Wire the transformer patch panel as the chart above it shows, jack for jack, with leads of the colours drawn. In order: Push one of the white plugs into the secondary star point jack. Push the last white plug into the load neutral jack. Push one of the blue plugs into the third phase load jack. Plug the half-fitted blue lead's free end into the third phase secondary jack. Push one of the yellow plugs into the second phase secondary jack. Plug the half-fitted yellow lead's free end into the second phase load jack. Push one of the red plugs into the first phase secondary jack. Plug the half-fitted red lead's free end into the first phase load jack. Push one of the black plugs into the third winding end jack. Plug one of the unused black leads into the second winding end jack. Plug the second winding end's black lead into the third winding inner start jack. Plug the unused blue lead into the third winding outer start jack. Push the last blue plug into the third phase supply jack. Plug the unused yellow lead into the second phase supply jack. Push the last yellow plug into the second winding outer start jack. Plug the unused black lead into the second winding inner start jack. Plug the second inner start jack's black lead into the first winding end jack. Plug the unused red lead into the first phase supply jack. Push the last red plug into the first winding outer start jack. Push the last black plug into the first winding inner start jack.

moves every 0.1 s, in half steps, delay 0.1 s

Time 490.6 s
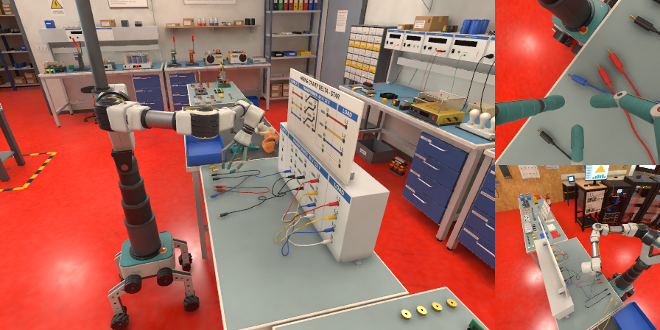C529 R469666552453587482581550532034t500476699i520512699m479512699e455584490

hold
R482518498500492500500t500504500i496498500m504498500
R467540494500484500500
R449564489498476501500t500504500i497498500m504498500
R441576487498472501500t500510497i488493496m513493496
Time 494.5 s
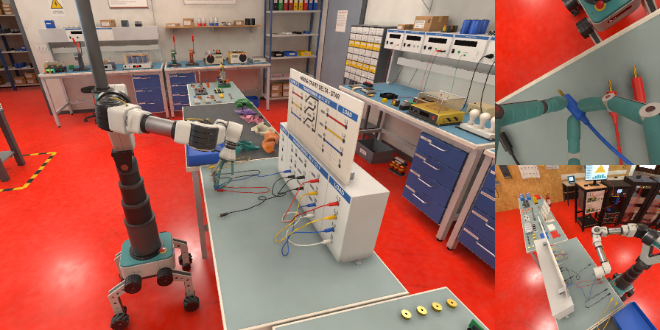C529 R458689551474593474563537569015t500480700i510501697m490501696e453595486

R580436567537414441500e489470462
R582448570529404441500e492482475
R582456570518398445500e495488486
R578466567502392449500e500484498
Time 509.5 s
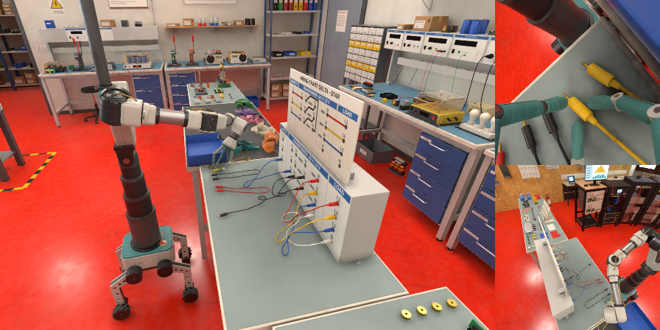C529 R446700612450579464564562546027t500480700i517509699m482509699e445608561

hold
Ri501503501
R496502501m500504501
Ri501504501
Ri474488490m526487490
Ri474487489m526487489
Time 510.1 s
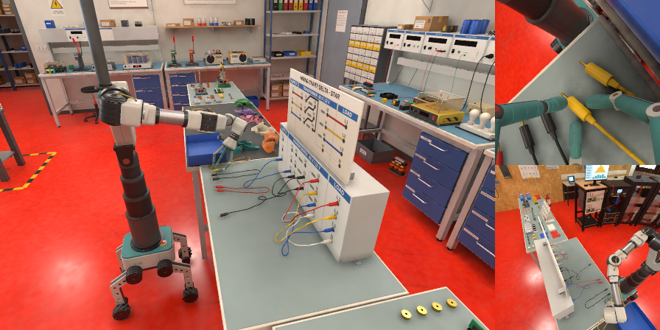C529 R447700612450579464564562546026t500480700i517508699m483508699e445609562

Rm520490491
Ri482498493m518499493
Ri482500494m518501494
Rt500499500
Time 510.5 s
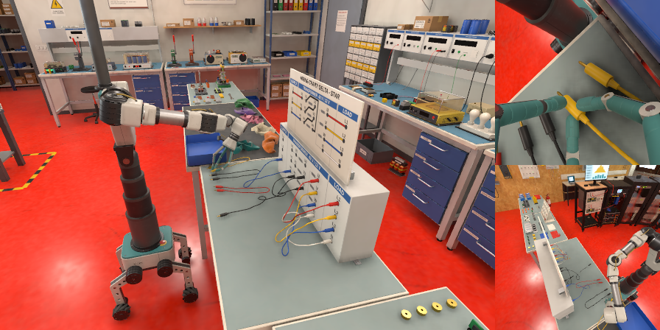C529 R446701612450579464564562546015t500479700i510500696m490499696e445609562

hold
Rt500500499
hold
hold
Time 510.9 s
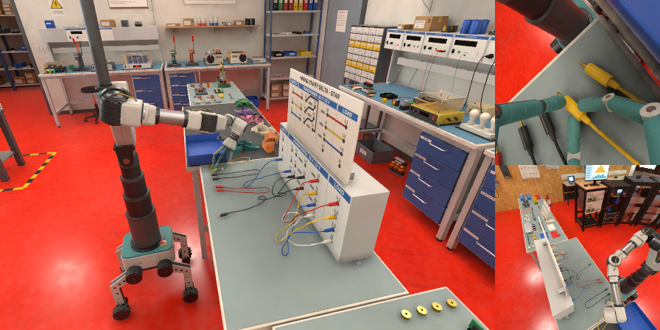C529 R446701612450579464564562546015t500478700i510501696m490501696e445609562

hold
R500478500502498499500
R505456497505496495500
R516432492515488489500
R528420486523476481500e535430426
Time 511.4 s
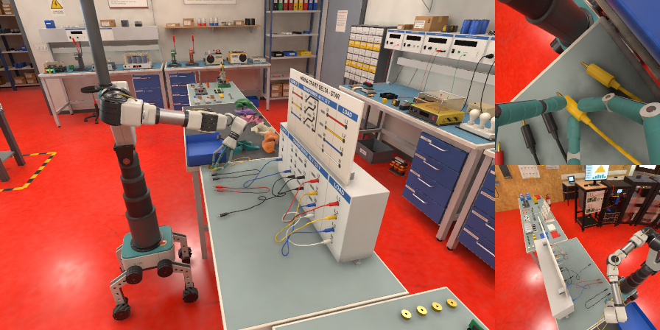C529 R447698613451580464564561547015t500479699i510501696m490501696e446607560

R545410478534462469500
R561406470544446457500
R573408463547432446500
R582414459546420439500
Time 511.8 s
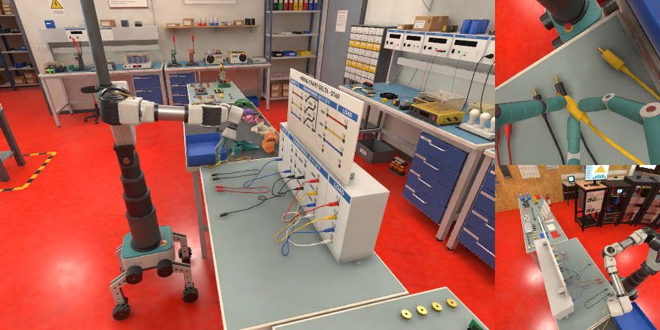C529 R455686610470591472561541568015t500479699i510501696m490501696e452595545

R582422461536408439500e505434365
R584432461525400440500e496444377
R581440465512392445500
R581450467498390450500
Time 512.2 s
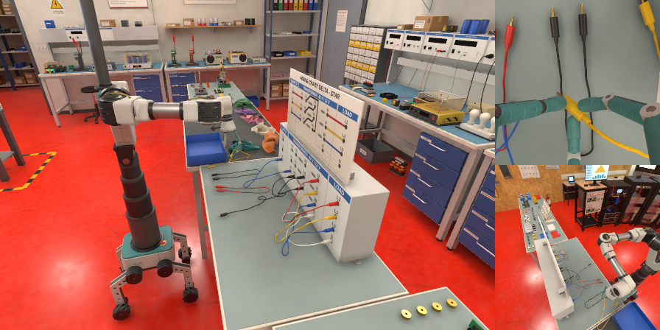C529 R472674604513599490528506596015t500479699i510501696m490501696e454583522

R578458470484388457500
R575464471473388460500e486468439
R573468473464388464500e486466447
R571472472455390466500e488462456
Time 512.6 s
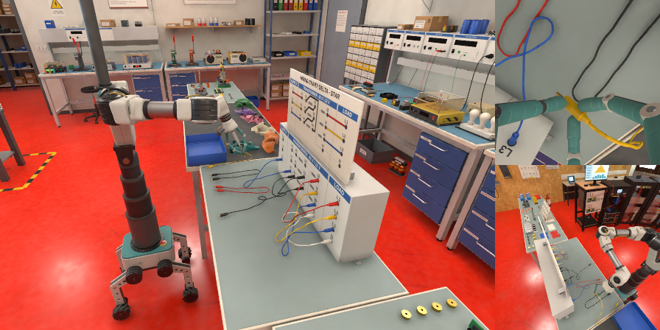C529 R488666599540592503468511594015t500479699i510501696m490501696e452577509

R572478475451392467500e487462468
R574480477446394468500
R581486481444400468500
R587488483446408470500e494492484
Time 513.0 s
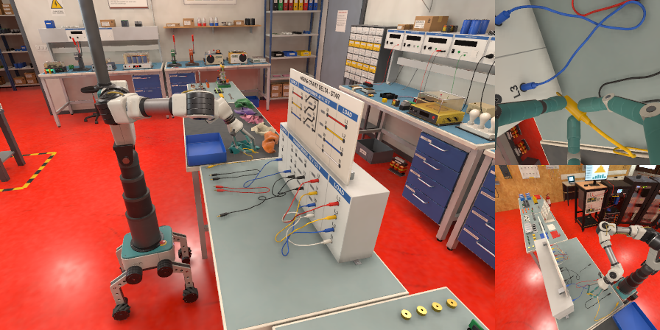C529 R501662595553584509425541553015t500479699i510501696m490501696e450571503

R585494488451422473500e498508491
R582498494460438478500
R574504500469456482500e505522505
R566506506479470486500e507528506
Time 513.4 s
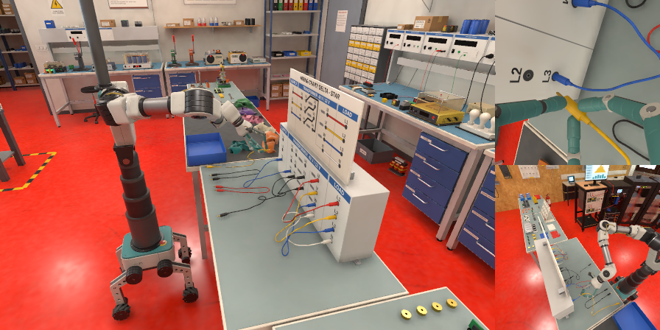C529 R515661593560579513420560501015t500479699i510501696m490501696e449570502

R556508508487482493500
R546508507
R532502506497496497500
hold
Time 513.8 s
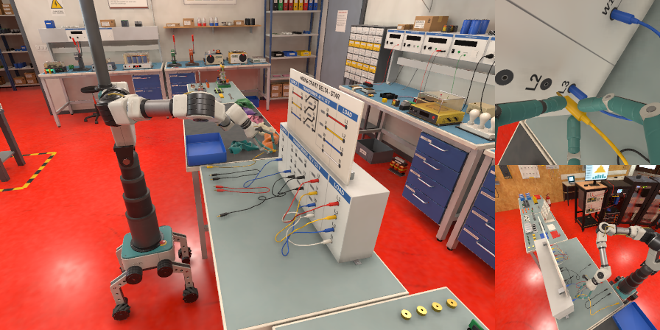C529 R526662594562577514425564484015t500479699i510501696m490501696e450573504

hold
hold
hold
R501496504499496506500
R507494506497494512500
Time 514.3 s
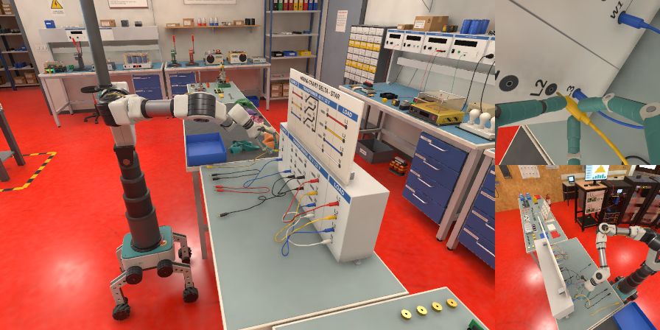C529 R528663594563577514425564483015t500479699i510501696m490501696e451574505

R511492507497494512500
R513492507
R513494505
R513496505500500502500
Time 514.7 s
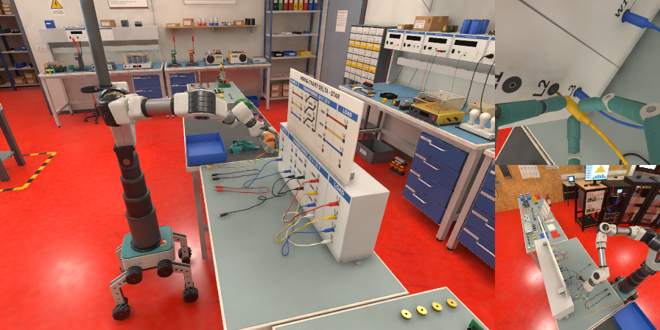C529 R530662595558580515422560480015t500479699i510501696m490501696e451572507

R513496505
R513496505
R516496504
R516494504
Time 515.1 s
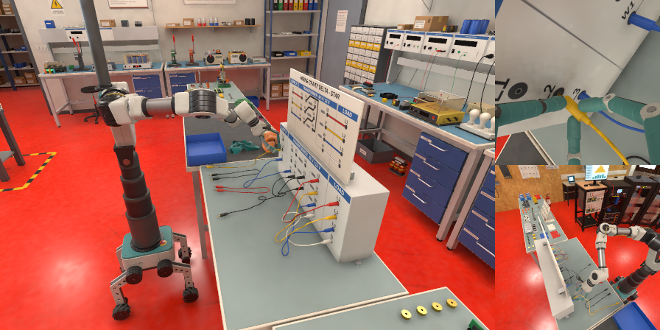C529 R532662596557581514422559480015t500479699i510502696m490502696e451571509

R514496503
hold
hold
hold
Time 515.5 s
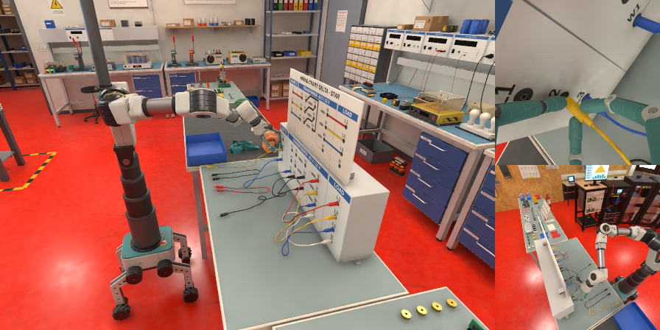C529 R534662596557581515422559480016t500479699i510504696m490504696e452572510

hold
R500500500504502483500t500504500i505504503m495505503
R496502499509502463500
R492508498514502446500t500499500m497503502
